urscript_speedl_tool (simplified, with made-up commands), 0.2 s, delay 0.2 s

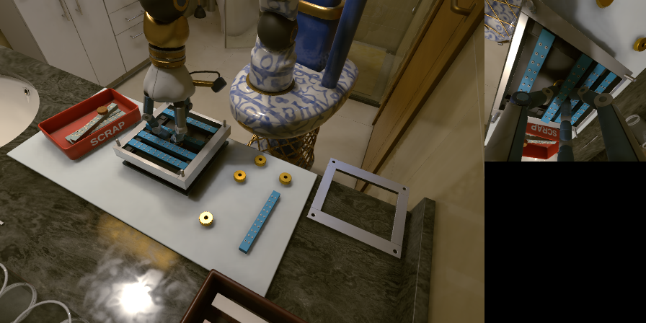R -129 400 407, -8 99 -15, -45 -17 -88, 16, tips 0 -20 147, 11 8 146, -12 8 146. Camera 481, 3 77 64, 100 -4 0

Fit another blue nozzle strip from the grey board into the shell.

speedl(in_tool([0.000, 0.000, 0.002, 0.00, 0.00, 0.00]), a=5)
rq_move(254)
set_thumb([0.000, 0.000, 0.000])
set_index([0.000, 0.000, 0.000])
set_middle([0.000, 0.000, 0.000])
